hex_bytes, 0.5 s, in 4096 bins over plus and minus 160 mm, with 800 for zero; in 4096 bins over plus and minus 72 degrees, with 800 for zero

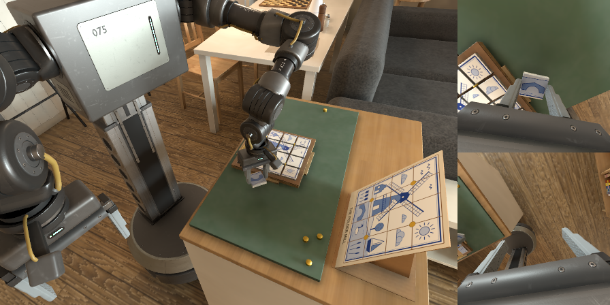R -238 370 168, 0 100 0, -66 0 -75, 110. L 47 651 549, 0 100 -1, -94 0 -34, 49. Base. Camera 724, -5 70 72, 100 7 0

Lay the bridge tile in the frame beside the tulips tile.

8008008008008008000002304DC7FF80480850DA78800800800
